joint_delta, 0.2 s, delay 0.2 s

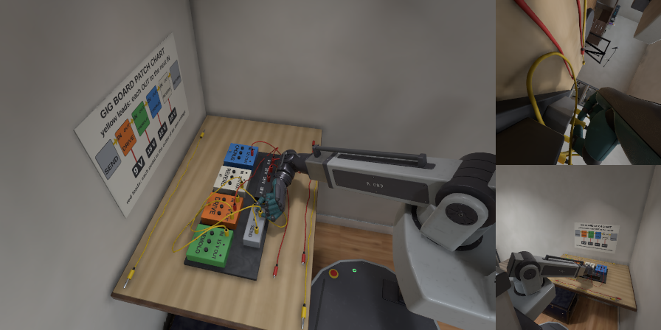R joints 24 63 59 -110 98 -19, 542 13 83, 68 66 -30, -69 72 2, 0, tips 16 36 105, 19 58 103, 7 32 69, -8 29 63, -17 31 56. Torso joints 695. Base. Camera 379 538 902, 24 -65 -72, -94 -34 -1

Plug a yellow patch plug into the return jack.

R500500500500499501509t502490500i498511502m500503515r499501509l500502514
